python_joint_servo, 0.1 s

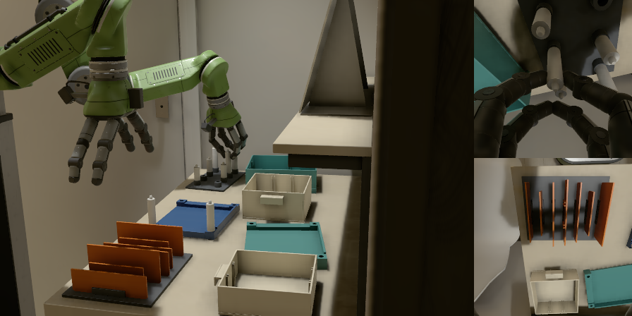R joints 8 -37 70 82 116 153 18, 391 -240 205, 0 0 -100, 0 100 0, 126, tips 18 -101 127, 18 102 129, -18 102 129, -18 -102 129. L joints 23 -8 14 95 132 105 101, 424 414 80, 13 33 -94, -93 37 0, 10, tips 18 14 146, 18 -11 146, -18 -5 145, -18 5 145. Torso joints 812. Base. Camera 794 -1053 447, -23 94 -25, 97 23 -2
right.servo_j([0.138, -0.644, 1.218, 1.428, 2.018, 2.671, 0.310])
right.gripper.move(0.126)
right.move_thumb(0.018, -0.101, 0.127)
right.move_index(0.018, 0.102, 0.129)
right.move_middle(-0.018, 0.102, 0.129)
right.move_ring(-0.018, -0.102, 0.129)
left.servo_j([0.408, -0.138, 0.251, 1.664, 2.310, 1.840, 1.757])
left.gripper.move(0.010)
left.move_thumb(0.018, 0.014, 0.146)
left.move_index(0.018, -0.011, 0.146)
left.move_middle(-0.018, -0.005, 0.145)
left.move_ring(-0.018, 0.005, 0.145)
torso.move(0.812)
base.move(0.000, 0.000, 0.000)

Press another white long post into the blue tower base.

right.move_thumb(0.018, -0.102, 0.126)
right.move_index(0.018, 0.102, 0.128)
right.move_middle(-0.018, 0.102, 0.128)
right.move_ring(-0.018, -0.102, 0.128)
left.servo_j([0.408, -0.144, 0.273, 1.682, 2.288, 1.886, 1.727])
left.gripper.move(0.000)
left.move_thumb(0.018, -0.001, 0.139)
left.move_index(0.018, 0.011, 0.135)
left.move_middle(-0.018, 0.015, 0.134)
left.move_ring(-0.018, -0.015, 0.134)
